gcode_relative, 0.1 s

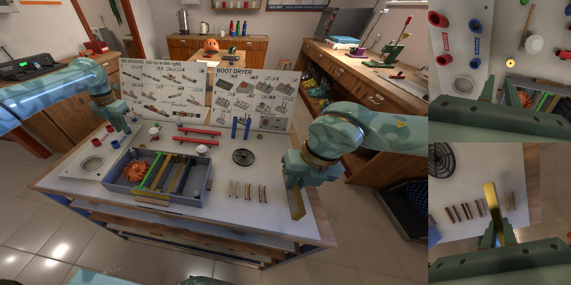R 398 -172 125, 0 0 -100, 0 -100 0, 15. L 533 453 136, 0 0 -100, 0 -100 0, 22. Base. Camera 157 14 494, 71 12 -70, 17 -98 0

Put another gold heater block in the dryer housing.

T1 G91 G1 X-2.9 Y6.4 Z2.4 A0.0 B0.0 C0.0 S0.0
